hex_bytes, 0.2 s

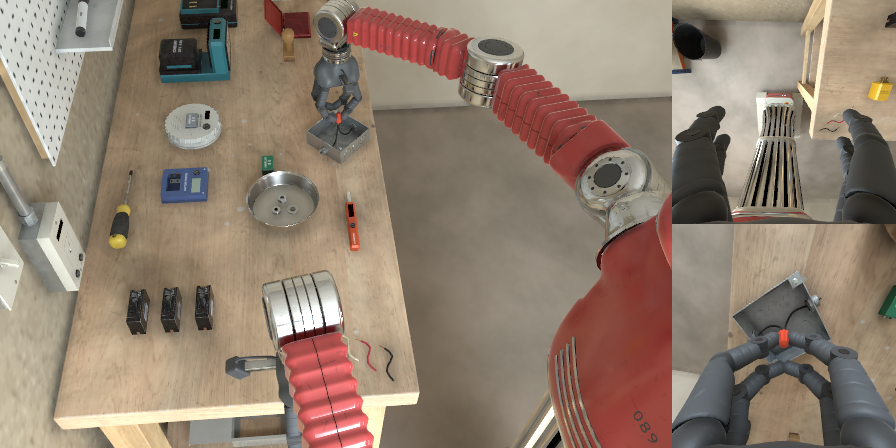R 8 978 1095, 0 100 -1, -94 -1 -33, 6, tips 19 -11 145, 18 11 144, -18 5 142, -18 -5 142. L -29 806 339, 0 100 0, -8 0 100, 126, tips 18 74 147, 18 -74 147, -18 -74 147, -18 74 147. Camera 1055, 1 78 62, 100 -1 0

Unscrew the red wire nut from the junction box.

8148648088127EB2CDFF080080080080080C80D80080D801800800800800800800800800800000800800800800800800800800800800800800
